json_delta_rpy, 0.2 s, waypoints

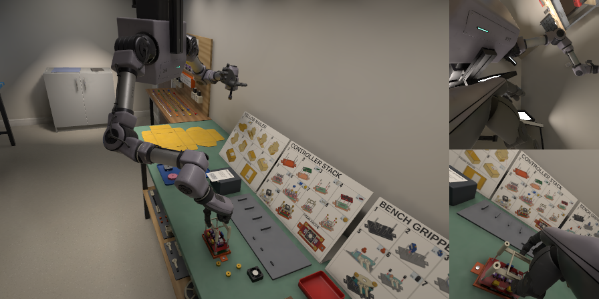R 496 -440 107, 0 1 -100, 81 59 1, 30, tips 15 14 124, 23 74 126, 5 45 62, -12 43 56, -28 40 51. L 359 107 477, 74 -64 18, 66 65 -39, 96, tips 15 12 123, 26 -105 124, 5 -106 125, -16 -106 122, -40 -102 103. Base. Camera 694 -1106 727, -26 86 -44, 95 32 7

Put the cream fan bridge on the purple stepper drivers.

{"right": {"position": {"x": 0.0, "y": 0.0, "z": -9.5}, "grip": 0.16, "thumb": {"thumb_x": 2.8, "thumb_y": 21.6, "thumb_z": -3.6}, "index": {"index_x": -2.0, "index_y": -20.2, "index_z": -5.2}, "middle": {"middle_x": 0.0, "middle_y": -0.8, "middle_z": 0.5}, "ring": {"ring_x": 0.2, "ring_y": -0.4, "ring_z": 0.3}, "little": {"little_x": 0.3, "little_y": -0.3, "little_z": 0.2}}, "left": {"position": {"x": 0.0, "y": 0.1, "z": 0.0}, "thumb": {"thumb_x": -0.1, "thumb_y": -0.1, "thumb_z": 0.0}, "index": {"index_x": 0.0, "index_y": 0.1, "index_z": 0.0}, "middle": {"middle_x": 0.0, "middle_y": 0.1, "middle_z": 0.0}}}
